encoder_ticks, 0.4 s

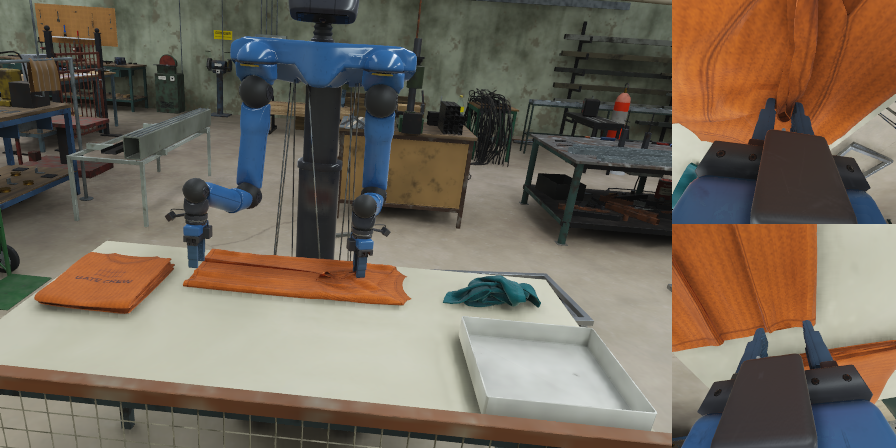R joints 17 3 111 1 -110 -106, 441 -318 67, 7 0 -100, 100 0 7, 52. L joints -6 -16 123 0 -104 -64, 342 189 31, 6 0 -100, -94 -34 -5, 26. Torso joints 690. Base. Camera 1822 178 736, -94 -5 -35, -7 100 6
2236,2079,3315,2063,794,840,52,1980,1867,3448,2045,865,1319,26,690,0,0,2048

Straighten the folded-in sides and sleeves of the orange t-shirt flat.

2236,2079,3315,2063,794,840,52,1980,1867,3447,2045,866,1319,20,690,0,0,2048
